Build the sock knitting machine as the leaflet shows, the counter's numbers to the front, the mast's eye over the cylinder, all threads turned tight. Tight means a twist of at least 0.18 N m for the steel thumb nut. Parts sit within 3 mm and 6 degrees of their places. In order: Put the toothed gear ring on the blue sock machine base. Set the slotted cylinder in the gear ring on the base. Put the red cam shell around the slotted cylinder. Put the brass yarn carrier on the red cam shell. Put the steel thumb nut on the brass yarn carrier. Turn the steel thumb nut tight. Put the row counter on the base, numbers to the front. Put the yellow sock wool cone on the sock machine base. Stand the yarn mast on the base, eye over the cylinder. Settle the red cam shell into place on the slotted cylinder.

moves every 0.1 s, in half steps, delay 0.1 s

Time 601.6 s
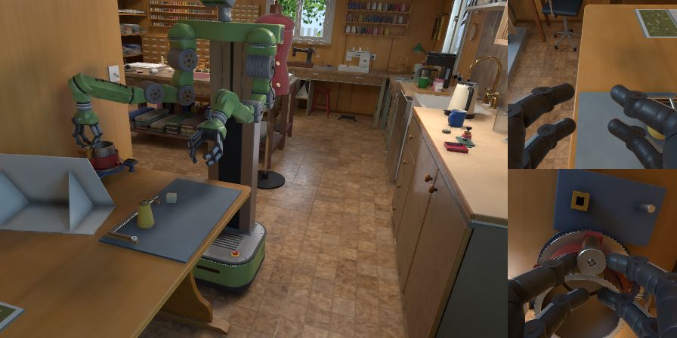C524 R327633602500600500400500508025t518480647i518520647m482511647r482490647e381585655 L458607512473557422405500532032t518523647i518476647m482476646r482524647e499596630

Rm500495500r500505500
Rt500507497i500491497m500492496r500508496
Rt500521491i500472487m500474484r500526484
Rt500532483i500457474m500461469r500539468
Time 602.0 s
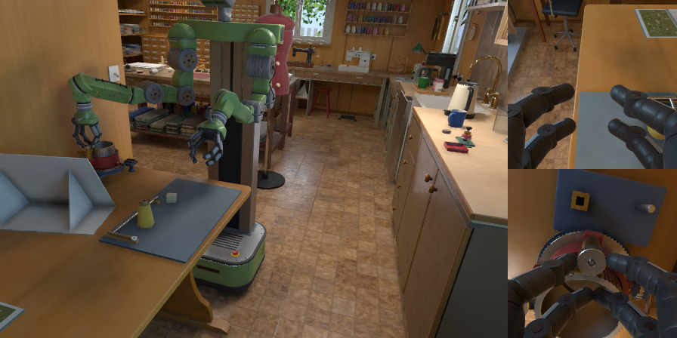C524 R327633602500600500400500508023t518481647i518519646m482507647r482494647e381585655 L458607512473557422405500532032t518523647i518476647m482476646r482524647e499596630

Rt500535479i500454469m500458464r500542463
Rr500542464
Rm500459466
Rt500534480r500541465
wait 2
R503496501498510501500
R506496501498520501500
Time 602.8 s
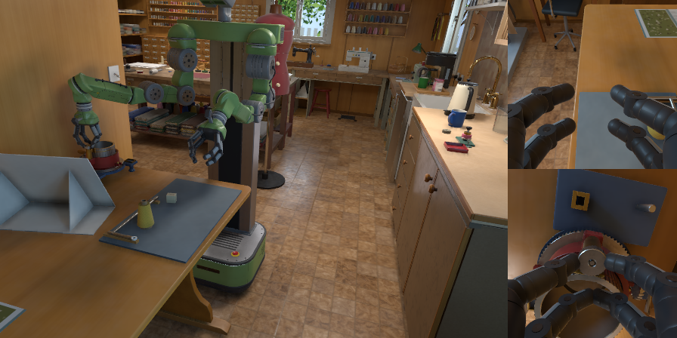C524 R327633602500600500400500508018t519483646i518517645m482505645r482496645e382585655 L458607512474557422405500532032t518523647i518476647m482476646r482524647e499596630

R506496501500524500500
R506496501500524500500
R506496501500526500500
R506496501498526501500e502502499 Le499498498
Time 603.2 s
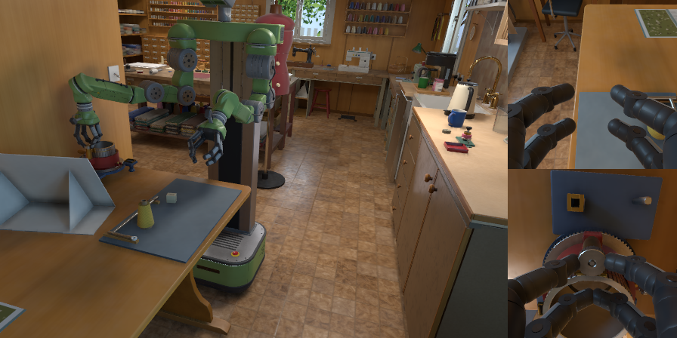C524 R328633602500600500403500523018t518483646i518517645m482505645r482496645e382584655 L458607512474557422405500532032t518523647i518476647m482476646r482524647e499596630

R506496498498526501500
R506496498500526500500
R506496498500526500500
R504496499500524500500
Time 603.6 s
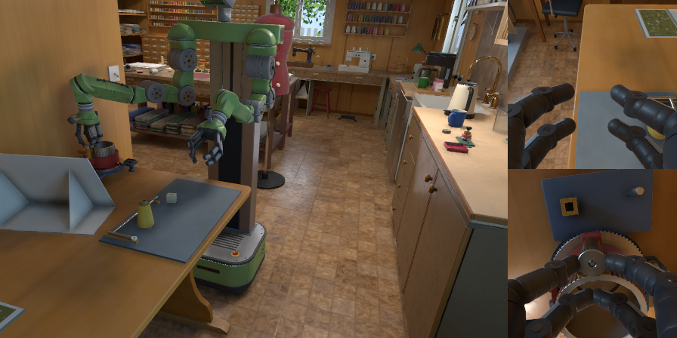C524 R329633602500600500408500540018t518483646i518517645m482505645r482496645e383584656 L458607512474557422405500532032t518523647i518476647m482476646r482524647e499596630

R504496499498526501500
R504496499500526500500
R507496500500526500500
R504496499500524500500
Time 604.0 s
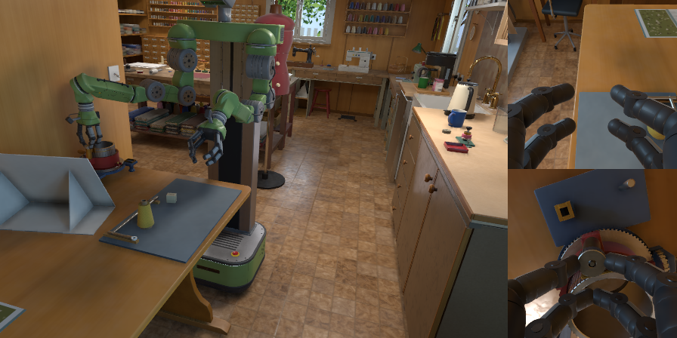C524 R329633602500600500416500555018t517483646i518517645m482505645r482496645e383583656 L458607512474557422405500532032t518523647i518476647m482476646r482524647e499596630

R504498499498516501500
R504496502498508501500
R504496502
hold
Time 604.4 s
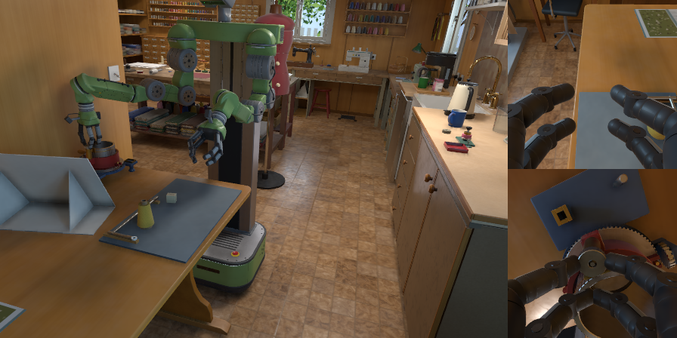C524 R330633601500600500422500563018t517483646i518518645m482505645r482496645e384582656 L458607512474557422405500532032t518523647i518476647m482476646r482524647e499596630

Rt501526487i499463479m500466476r500534476
Rt501509497i500486495m500487494r500513494
Rt500499500i500500501m500500501r500500501
Rt500499500i500501500m500501500r500499500
Rt500499499i500501499m500501499r500499499
Rt500498500i500501499m500501499r500499499
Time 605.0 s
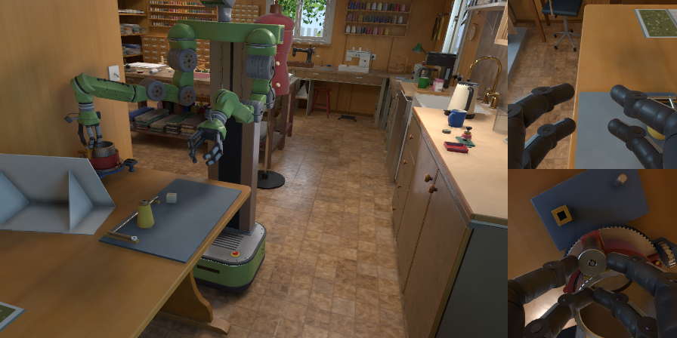C524 R330633601500600500423500563023t517481646i518520647m482507646r482494646e384582656 L458607512474557422405500532032t518523647i518476647m482476646r482524647e499596630

Rt501494500i500504500m500507500r500494500
Rt501491501i500508500m500515501r500484501
Rt501494500m500515501r500484501
Rt501498501i500503501m500511501
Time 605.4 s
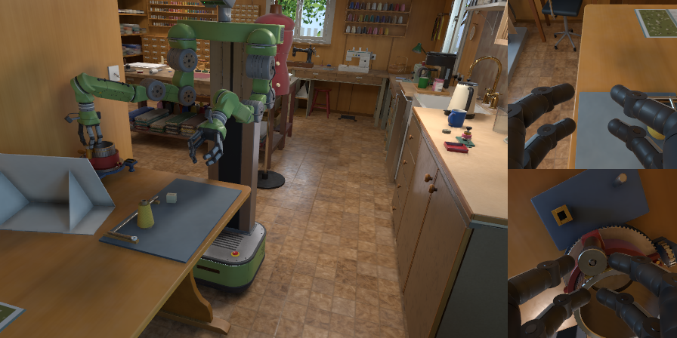C524 R330633601500600500423500564033t517475646i518524646m482513646r482488646e384582656 L458607512474557422405500532032t518523647i518476647m482476646r482524647e499596630

Rt501502500i500499500r500494500
Ri500497500
hold
Rm500501500
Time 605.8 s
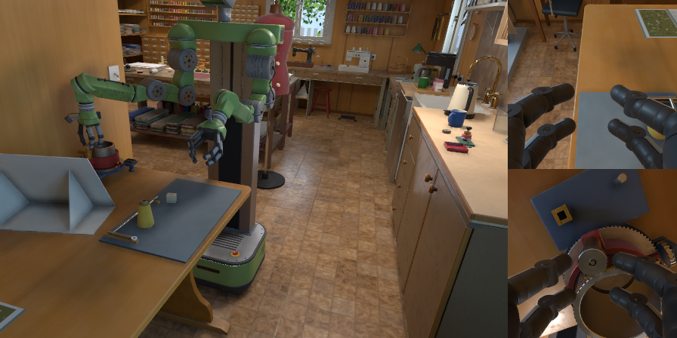C524 R330633601500600500423500564035t519475646i518526646m482524647r482476646e384582656 L458607512474557422405500532032t518523647i518476647m482476646r482524647e499596630

hold
R501496502 Le502488503
R501480502
R501462502e496488493 Le500490500
R504452502e496492493
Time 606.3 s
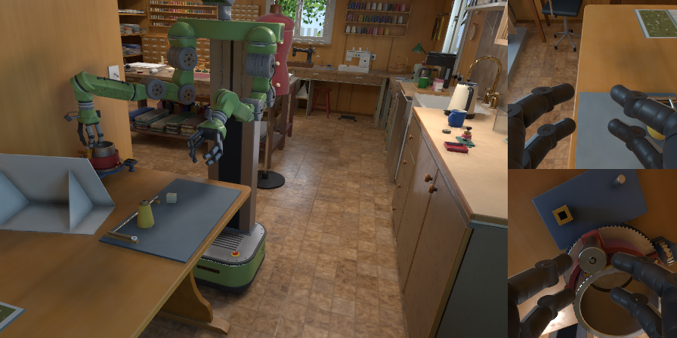C524 R330630601500600500423500564035t519475646i518525646m482525647r482475646e384580656 L458607512473557422405500532032t518523647i518476647m482476646r482524647e499594631

R503450501e494488494
R501466502e494488494
Re497494495
hold
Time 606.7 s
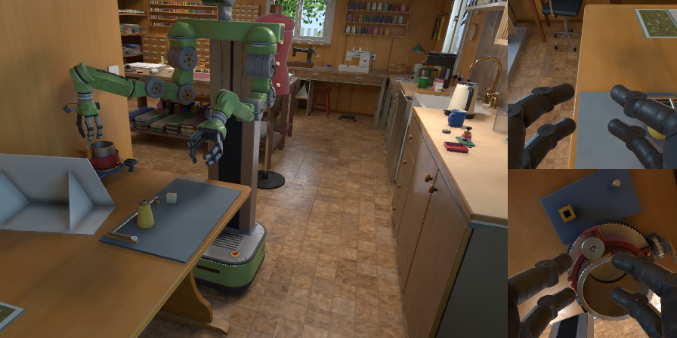C524 R330623601500600500423500564035t519475646i518525646m482525647r482475646e383579655 L458607512473557422405500532032t518523647i518476647m482476646r482524647e499594631

hold
R515494476493496507500 L487514516500514500500t500506500i500495500m500495501r500505500
R528486448483492514500 L471528532500528500500t500507500i500494500m500493501r500507500
R542482429474488519500 L462536544500534500500m500494500
R547480426471488522500 L457532548498538501500i500497500
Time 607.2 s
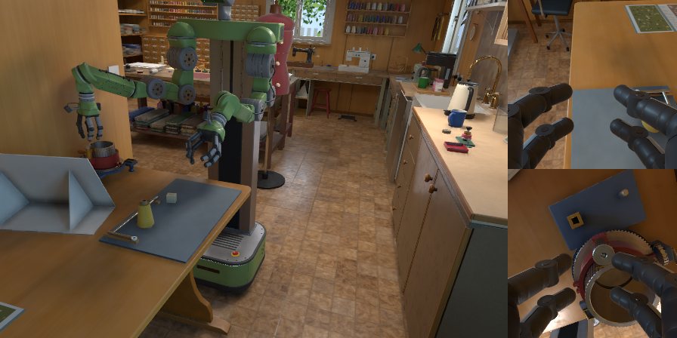C524 R332622596496600495421500562035t519475646i518525646m482525647r482475646e385580655 L455610515467557425409500541040t518528647i518473647m482473647r482527647e500595633

R548482425469486523500 L453532553500540500500
R547482423468486521500 L450530555501540502500
R547482426467486519500 L450530558501540502500
R548482427469486518500 L451530559501540502500
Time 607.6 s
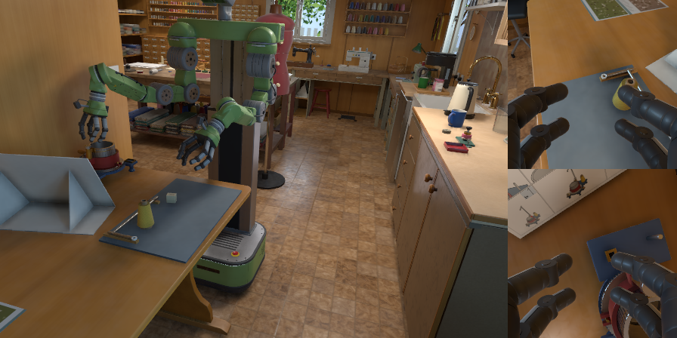C524 R341618580482595473416499554035t519475646i518525646m482525647r482475646e393587656 L445617526448557436423501563045t518530647i518470647m482470646r482530647e501598637

R549482429466486518500 L452530561500540500500
R550484431466486518500 L453530560500540500500
R552484434465486516500 L457536558501540502500
R552484434465486516500 L458538557501540502500
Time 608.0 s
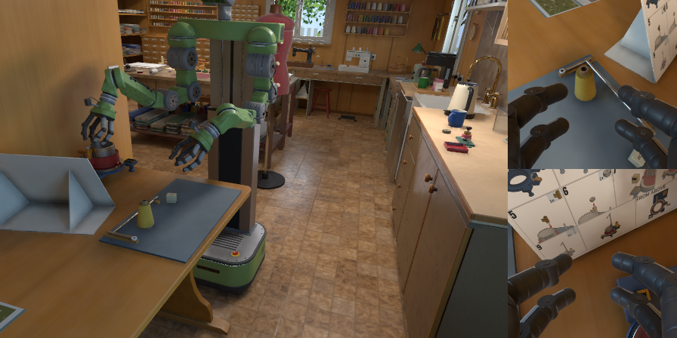C524 R350614564474583451411500546035t519475646i518525646m482525647r482475646e399594657 L434623538433557453442501582045t518530647i518470647m482470646r482531647e502600640

R552484437467486515500 L462540554501540502500
R551484440466486513500 L466544549500540500500
R543486450471488510500 L471550543500538500500
R535490462477490508500 L475556538500538500500
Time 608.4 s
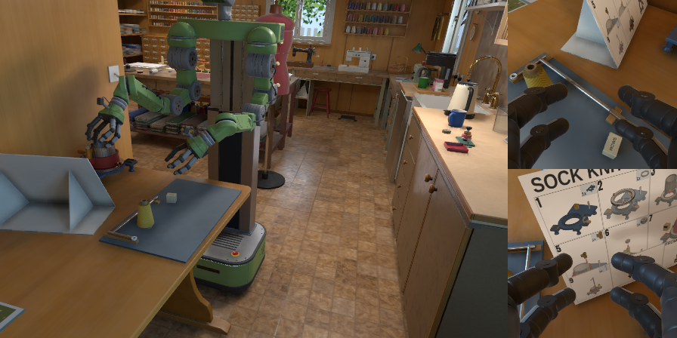C524 R361610550472567431407500537035t519475646i518525646m482525647r482475646e403601659 L426632549423557473467500594045t518530647i518470647m482470646r482531647e501603639

R520494479484494506500 L481562532502540499500
L487564523502538499500
L492560513501532502500
L497550507501524502500
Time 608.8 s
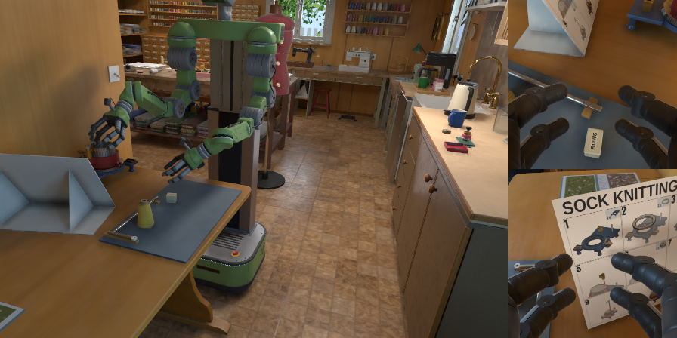C524 R366609544473557423405500533035t519475646i518525646m482525647r482475646e405604660 L421644556418558494493500600045t518530647i518470647m482470646r482531647e499605632

R501498502 L499528503500514500500
hold
hold
hold
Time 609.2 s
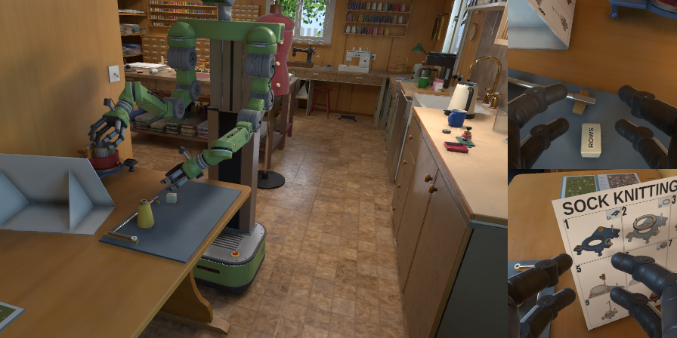C524 R366609544473557422405500533035t519475646i518525646m482525647r482475646e405604660 L421651557418557504505500600045t518530647i518470647m482470646r482531647e498606627

hold
hold
R500500500 L500500500
R498500501 L498500501
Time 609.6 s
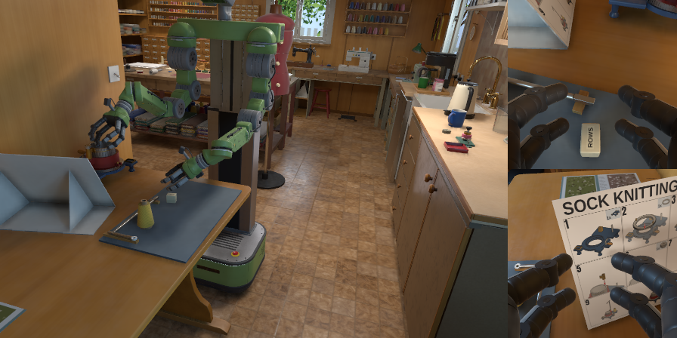C524 R366609544473557422405500533035t519475646i518525646m482525647r482475646e405604660 L421651557418557504505500600045t518530647i518470647m482470646r482531647e498606627

R498500501
hold
hold
Re502486503 L501514502e498492497
L501530502500498500500
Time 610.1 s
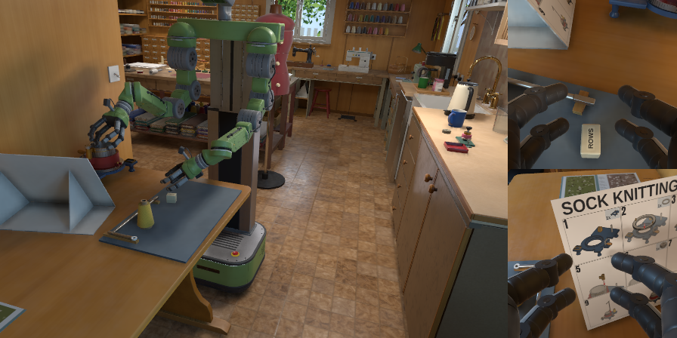C524 R365609544473557422405500533035t519475646i518525646m482525647r482475646e405604660 L420651557418557504505500600045t518530647i518470647m482470646r482531647e498606627

L503540501
L504542502
L501532502
L501526502
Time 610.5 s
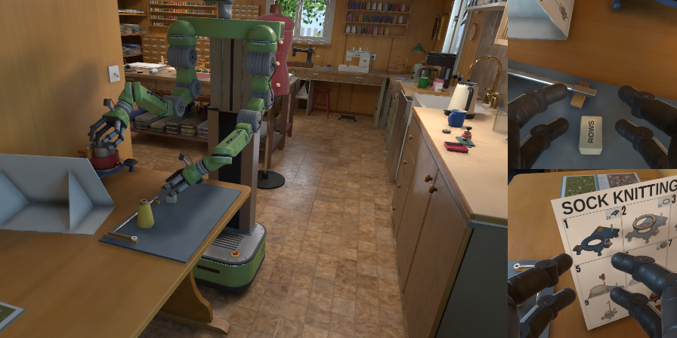C524 R365609544473557422405500533035t519475646i518525646m482525647r482475646e405602661 L421658557418557504504500600045t518530647i518470647m482470646r482531647e497607626

L501520502
L502516503
L501508502
hold
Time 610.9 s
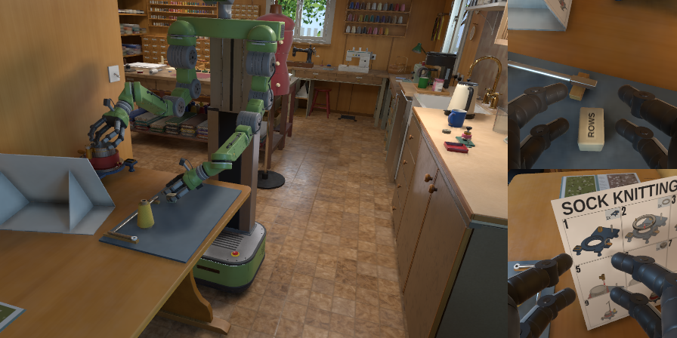C524 R365609544473557422405500533035t519475646i518525646m482525647r482475646e405602661 L421663557418557504504500600045t518530647i518470647m482470646r482531647e497608625

hold
hold
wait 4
Lm500510502r500489502
Lm500519495r500481495
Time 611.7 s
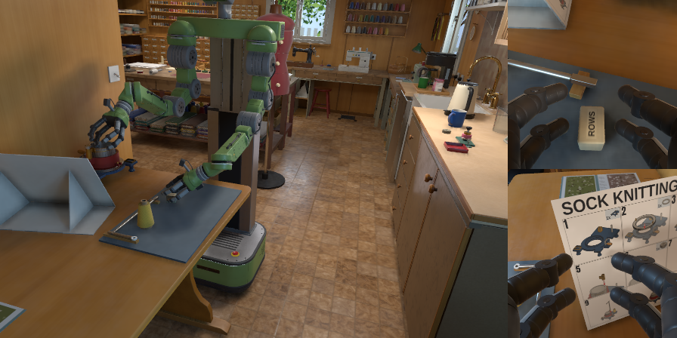C524 R365609544473557422405500533035t519475646i518525646m482525647r482475646e405602661 L421664557418557503504500600045t518530647i518470647m482470646r482530647e497608625

Lm500519495r500481495
Lm500519493r500481493
Lm500518492r500482492
hold
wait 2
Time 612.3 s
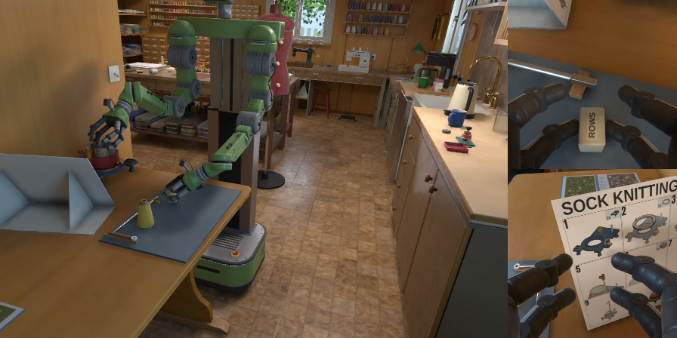C524 R365609544473557422405500533035t519475646i518525646m482525647r482475646e405602661 L421664557418557503504500600045t518530647i518470647m482483644r482517645e497608625

hold
R478498514500504500500 L499484503
R452496529500508500500 L498468504
R428494543500512500500 L484452516500504500500
R416494551500514500500 L465448531500508500500
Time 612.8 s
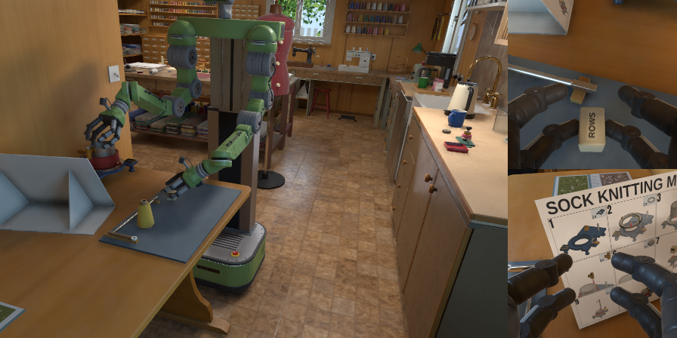C524 R359609548471557424407500536035t519475646i518525646m482525647r482475646e404602662 L420660557418557503504500600045t518530647i518470647m482483644r482517645e497607626

R412496556500514500500 L442450546500510500500
R415496559500514500500 L426460559500510500500
R416494561500514500500 L417468567500508500500
R420494563500516500500 L418474572500508500500
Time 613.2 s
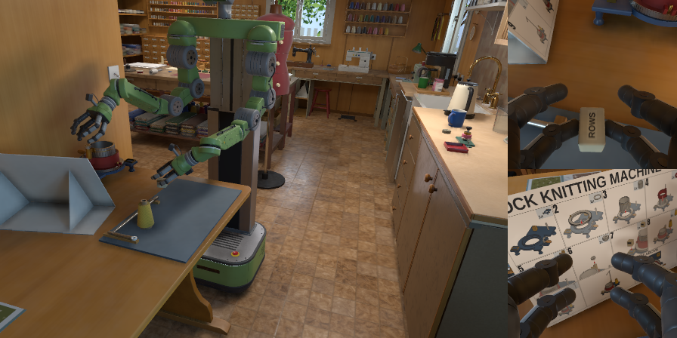C524 R341608559464557427411500545035t519475646i518525646m482525647r482475646e401602665 L407651567419558508510500599045t518530647i518470647m482483644r482517645e495605629

R421496565501516502500 L420478575
R423496568501516502500 L422482578499506503500
R429494567500514500500 L425486582499506503500
R436494562500512500500 L427488582501506502500
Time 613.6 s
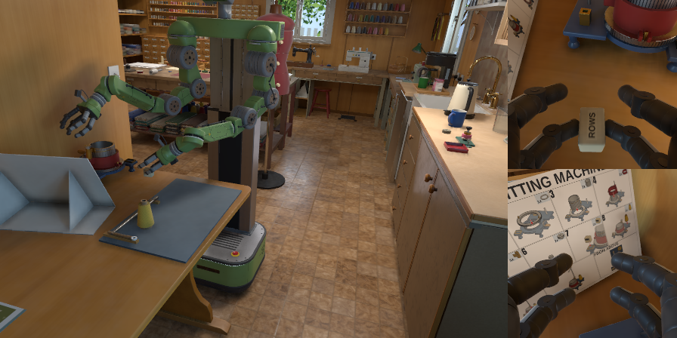C524 R324608572456558431416500554035t519475646i518525646m482525647r482475646e399602668 L390647582419558512515500599045t518530647i518470647m482483644r482517645e491604634

R450496550500510500500 L428490584500506500500
R465498538501508502500 L431492584500506500500
R483498521 L435496589500506500500
L438496592501506502500
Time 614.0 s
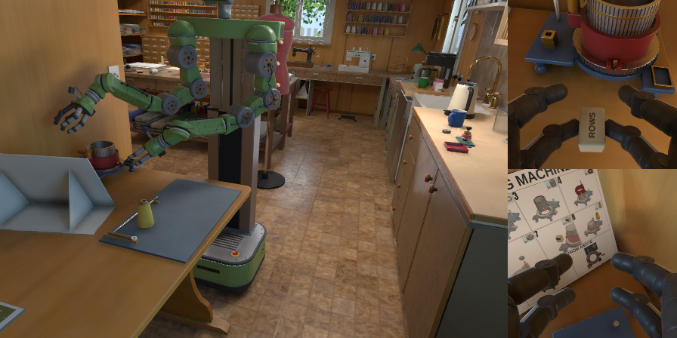C524 R314607582452558434419500559035t519475646i518525646m482525647r482475646e397602670 L375645600420558515519500598045t518530647i518470647m482483644r482517645e487604637

L441498592499508503500
L444500593498508501500
L448506592500508500500
L455510588501508502500
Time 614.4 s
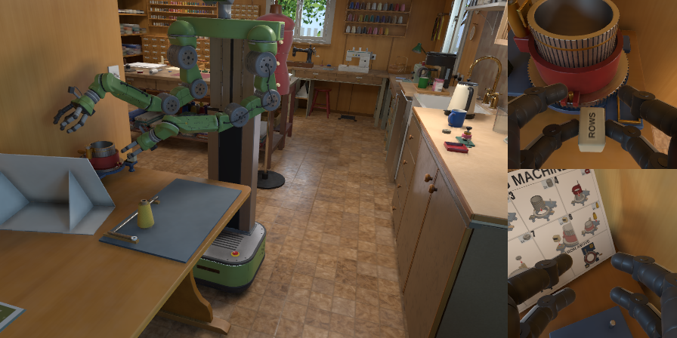C524 R313607582452558434419500559035t519475646i518525646m482525647r482475646e396602671 L362646619421558519523501597045t518530647i518470647m482483644r482517645e482604641

L469516569501510502500
L481516547500510500500
L492512524
hold
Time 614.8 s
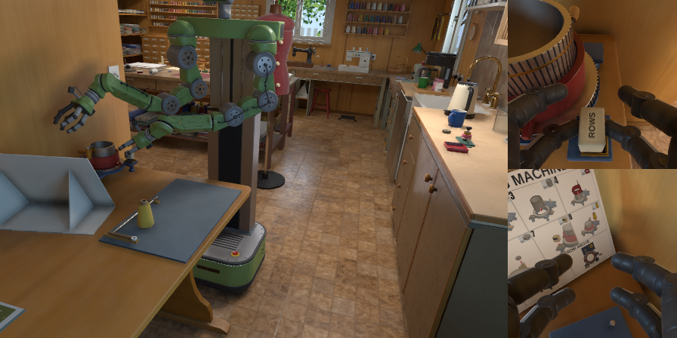C524 R313607582452558434419500559035t519475646i518525646m482525647r482475646e396602671 L356649631422558524530500596045t518530647i518470647m482483644r482517645e477604643

hold
hold
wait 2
R504496502
L504498499
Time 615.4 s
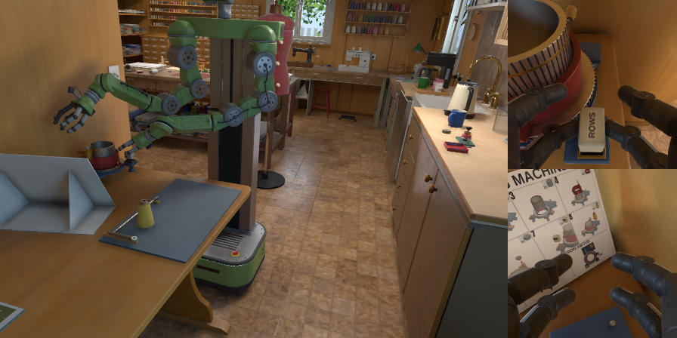C524 R313607582452558434419500559035t519475646i518525646m482525647r482475646e396602671 L356649632422558524530500595045t518530647i518470647m482483644r482517645e477604643

hold
L503498501
hold
L501500502
L503506501501500502500
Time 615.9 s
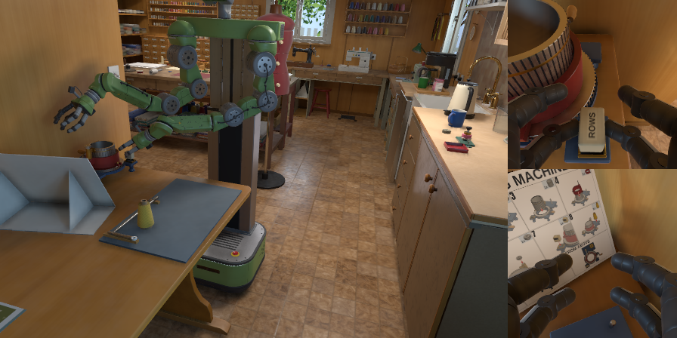C524 R314607582452558434419500559035t519475646i518525646m482525647r482475646e397602671 L356649632422558524530500595045t518530647i518470647m482483644r482517645e477604643

L504512502502498503500
L504514502502498503500
L502512503
L503510501
